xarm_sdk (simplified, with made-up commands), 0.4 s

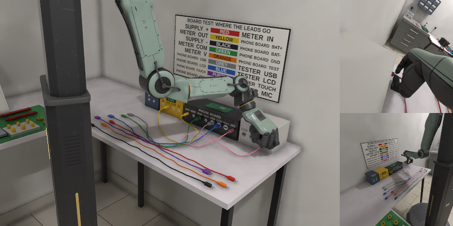R 596 -76 38, 11 3 -99, 30 -95 0, 0, tips 22 41 129, 25 69 130, 8 53 80, -13 50 72. Base. Camera -197 -1002 643, 36 85 -38, 93 -38 3
arm.set_servo_cartesian([595.9, -75.6, 38.3, -180.0, -6.4, 17.3])
arm.set_gripper_position(4)
arm.move_thumb(22.2, 41.4, 129.0)
arm.move_index(24.6, 68.5, 130.0)
arm.move_middle(8.1, 53.5, 80.3)
arm.move_ring(-13.3, 49.8, 71.9)
base.move(0.0, 0.0, 0.0)

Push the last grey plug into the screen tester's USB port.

arm.set_servo_cartesian([570.1, -56.5, 74.9, -180.1, -6.0, 22.1])
arm.set_gripper_position(135)
arm.move_thumb(22.2, 30.0, 128.6)
arm.move_index(23.0, 81.9, 130.2)
arm.move_middle(8.1, 52.2, 89.8)
arm.move_ring(-13.3, 47.8, 79.9)
base.move(-0.2, 0.0, 0.0)
